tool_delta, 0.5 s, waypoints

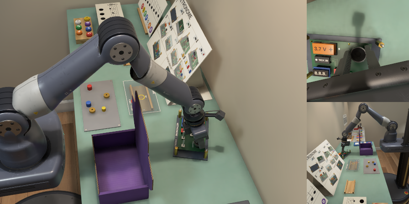R 192 1011 799, 24 97 5, 22 -1 -97, 34. Base. Camera 1054, 2 71 70, 100 -3 0

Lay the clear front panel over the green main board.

R500499496500500500515 B500500500
